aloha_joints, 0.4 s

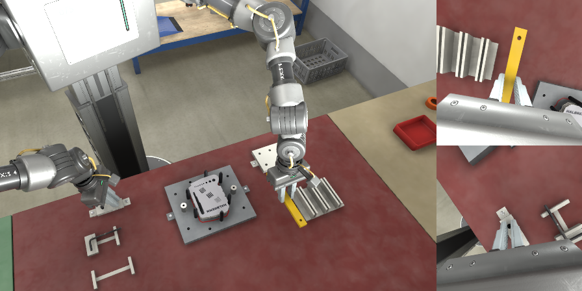R joints 80 36 -126 128 -40 -39 -69, 364 -180 30, 18 25 -95, 80 -59 -1, 9. L joints 89 15 -125 59 -48 9 -54, 688 220 69, 20 -5 -98, -27 -96 -1, 21. Torso joints 855. Camera 914 -244 911, -47 40 -79, 63 78 2
[1.549, 0.264, -2.176, 1.029, -0.845, 0.156, -0.950, 0.19, 1.400, 0.632, -2.197, 2.240, -0.699, -0.678, -1.199, 0.08, 0.855]

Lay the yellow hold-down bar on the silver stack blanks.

[1.661, 0.266, -2.192, 1.229, -0.870, 0.196, -1.140, 0.09, 1.400, 0.633, -2.197, 2.240, -0.699, -0.679, -1.199, 0.00, 0.855]
